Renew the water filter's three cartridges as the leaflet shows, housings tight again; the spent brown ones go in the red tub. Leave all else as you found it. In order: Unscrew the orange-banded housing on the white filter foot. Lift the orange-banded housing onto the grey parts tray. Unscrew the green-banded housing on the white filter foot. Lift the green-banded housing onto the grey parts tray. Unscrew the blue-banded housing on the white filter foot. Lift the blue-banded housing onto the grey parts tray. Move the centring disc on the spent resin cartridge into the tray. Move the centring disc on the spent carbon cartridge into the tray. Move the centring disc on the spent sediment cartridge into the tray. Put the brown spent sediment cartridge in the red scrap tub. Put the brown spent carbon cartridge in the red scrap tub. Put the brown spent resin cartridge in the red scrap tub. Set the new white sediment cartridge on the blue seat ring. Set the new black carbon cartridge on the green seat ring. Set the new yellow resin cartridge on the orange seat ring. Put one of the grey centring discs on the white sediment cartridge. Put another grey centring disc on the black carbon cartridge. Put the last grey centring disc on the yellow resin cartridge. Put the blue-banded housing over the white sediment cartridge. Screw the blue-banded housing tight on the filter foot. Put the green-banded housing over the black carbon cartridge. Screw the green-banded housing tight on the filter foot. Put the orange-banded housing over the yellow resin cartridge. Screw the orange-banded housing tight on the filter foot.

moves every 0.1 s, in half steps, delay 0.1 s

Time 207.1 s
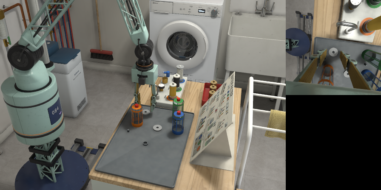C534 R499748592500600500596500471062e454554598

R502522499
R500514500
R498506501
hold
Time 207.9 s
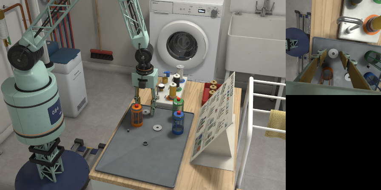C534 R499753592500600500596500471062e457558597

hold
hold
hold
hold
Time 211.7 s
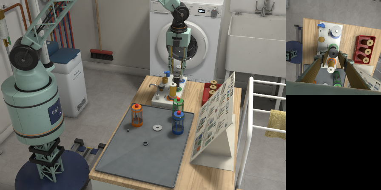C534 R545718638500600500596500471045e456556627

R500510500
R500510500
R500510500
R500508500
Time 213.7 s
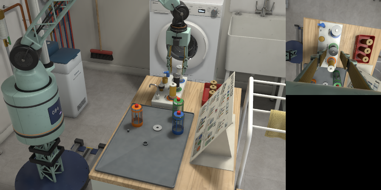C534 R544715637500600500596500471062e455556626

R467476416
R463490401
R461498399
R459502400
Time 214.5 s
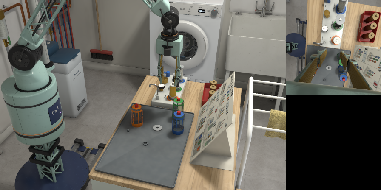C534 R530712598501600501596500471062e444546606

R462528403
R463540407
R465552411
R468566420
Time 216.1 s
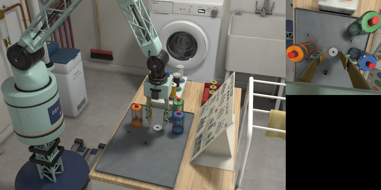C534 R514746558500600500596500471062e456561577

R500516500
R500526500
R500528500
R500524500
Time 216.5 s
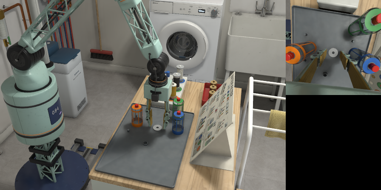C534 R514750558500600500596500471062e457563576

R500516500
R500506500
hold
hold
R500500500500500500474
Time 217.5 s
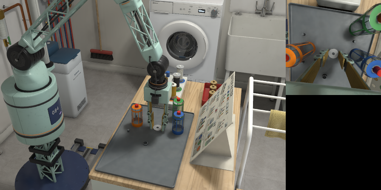C534 R515753558500600500596500471045e460565576

hold
hold
R500488500
R500472500
R501446508
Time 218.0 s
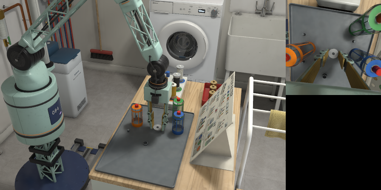C534 R515751558500600500596500471045e459565576

R507426519
R516414537
R524414553
R528420564
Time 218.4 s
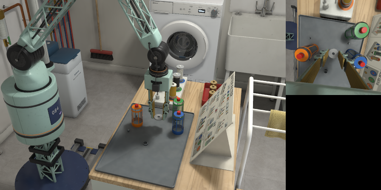C534 R516736563501600500596499471045e451556581

R530422570
R533430577
R537438582
R539450588
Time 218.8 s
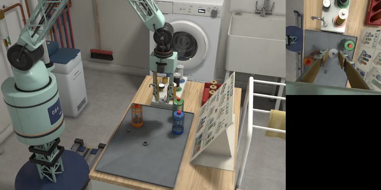C534 R522721578500600499596499471045e445548592

R541460594
R542470597
R543476599
R540484596
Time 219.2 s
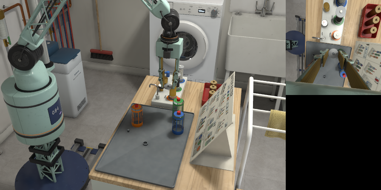C534 R530712597500600499596500471045e445547603

R536494587
R529514566
R518530542
R510534520
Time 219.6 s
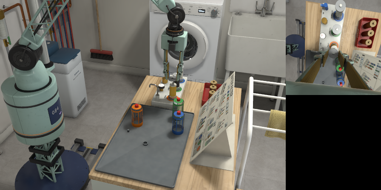C534 R537712613499600499596500471045e448549613

R504524505
R500512500
hold
hold
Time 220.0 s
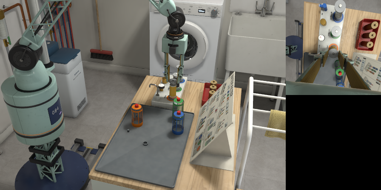C534 R538717614500600500596500471045e451552614

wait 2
R500502500
R502506499
R502508499
R500508500
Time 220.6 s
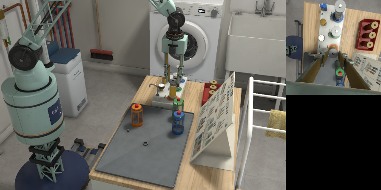C534 R538717614500600500596500471045e451552613

R498508501
R500510500
R500512500
R500510500
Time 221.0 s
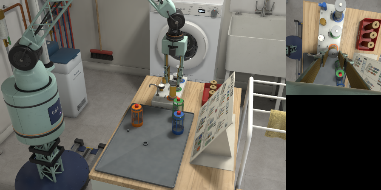C534 R538719614500600500596500471045e452553614

R500510500
R500508500
hold
hold
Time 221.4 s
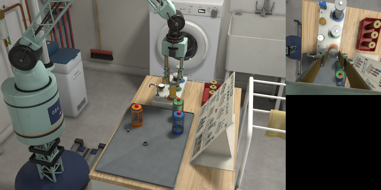C534 R538721614500600500596500471045e454554614

hold
R500500500500500500517
hold
hold
hold
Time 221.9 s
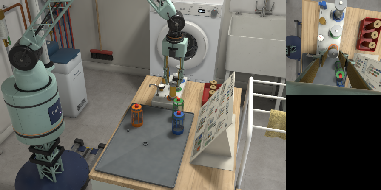C534 R538721614500600500596500471058e454554613

hold
hold
R500492500
R500482500
R500466494500496500500
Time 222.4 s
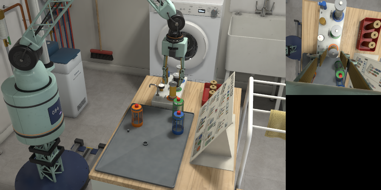C534 R538720614500600500596500471062e453553614

R500454483500490500500
R500454460500480500512
R502470431500472500500
R504490407500466500500
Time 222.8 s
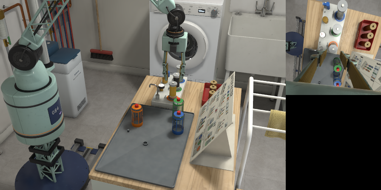C534 R538712609501600500598499481066e449550612

R504502394501464502500
R501504393498464501500
R503508392498464501500
R501508393497464499500
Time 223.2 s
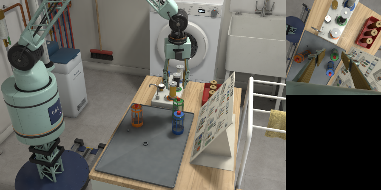C534 R539712588500600501600500507074e449550600

R502508390497464499500
R502510395497464499500
R504514401496464500500
R502520412496468500500
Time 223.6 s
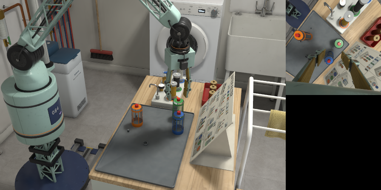C534 R539713566500600502594499533074e450553588

R500524430496476500500
R502522452497484499500
R502522476
R501516491
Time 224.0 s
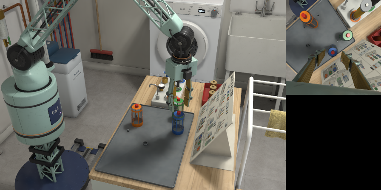C534 R540718553500600502588499548074e453557579

hold
hold
hold
R500510500
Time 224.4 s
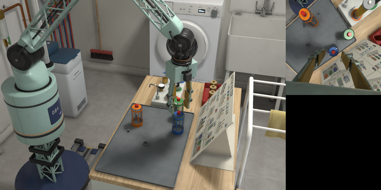C534 R540719552500600501588500548074e454558579

R500522500
R501540502
R501550502
R500552500
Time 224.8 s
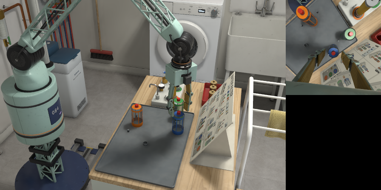C534 R540725552500600500588500548074e455560578

R502542499
R500526500
R500518500
hold
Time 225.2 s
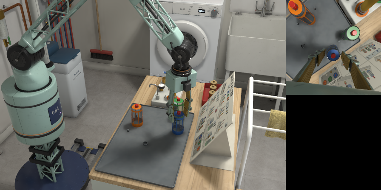C534 R540733552500600500588500547074e460565577

R498502501
hold
R500500500498500501474
hold
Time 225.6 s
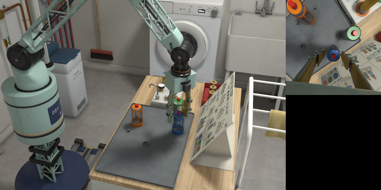C534 R540733552500600500588500547074e460565577

hold
hold
hold
hold
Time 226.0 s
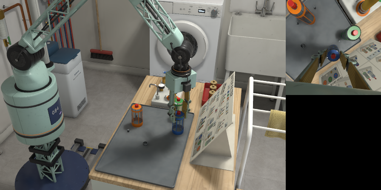C534 R540733552500600499588500547057e460565577

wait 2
R500486500
R501468502
R500438506502496499500
R502414516502490499500
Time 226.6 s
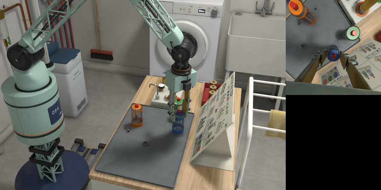C534 R540731552500600499588500547057e459564578

R503398531500482500500
R505396543500478500500
R509400552499476503500
R508404557501476504500
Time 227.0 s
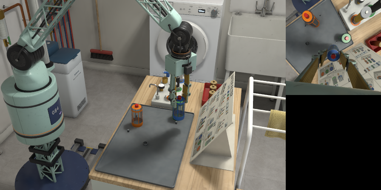C534 R540712558502600499582499557057e450554583

R510424567501476504500
R509450576503476501500
R513472593503476501500
R514482608501476502500
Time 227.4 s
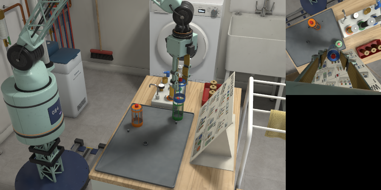C534 R542696571501600499571500570057e444547592

R516488613501476502500
R515490616502476499500
R514490614504476499500
R514492614504474499500
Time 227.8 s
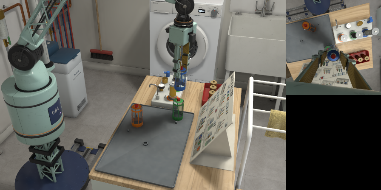C534 R545692594500600499558501581057e444546604

R514494614503476501500
R514496614503476501500
R515498616502476499500
R514500614504476499500
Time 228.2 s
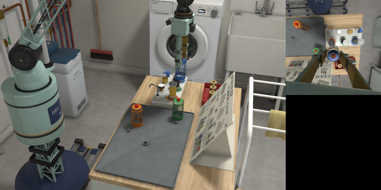C534 R547691618500600499543501590057e445547615

R515500616504476499500
R516502613504476500500
R514504614503474501500
R514508606502476499500
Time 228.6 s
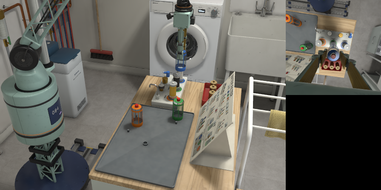C534 R550691641500600499526501596057e448550627

R512516589504480499500
R510524567504486499500
R505528537
R502524516
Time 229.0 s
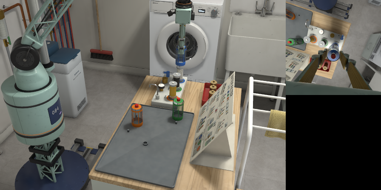C534 R552694660500600499512501599057e451554637

hold
R500502500
hold
hold
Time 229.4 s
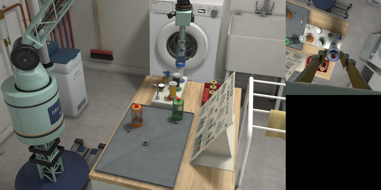C534 R552697662500600500511500599057e452555638

R500510500
R500524500
R500546500
R500560500
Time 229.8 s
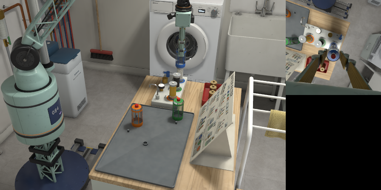C534 R552700662500600500512500599057e453556638

R500568500
R500564500
R499554498
R500546500
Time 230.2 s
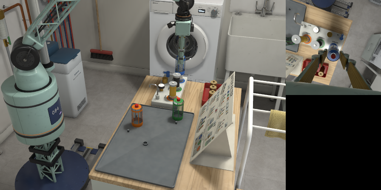C534 R552713662499600500512500599057e458561639

R500534500
R498528501
R500520500
R500512500
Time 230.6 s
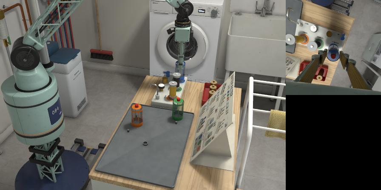C534 R552721662500600500512500599057e461564640

R500504500
hold
hold
R500502500499516498500
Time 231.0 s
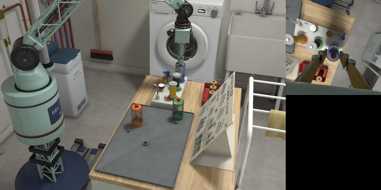C534 R552722662500600500512500599057e462565640

R500502500499536498500
R500502500500560500500
R500502500500576500500
R500502500502586499500
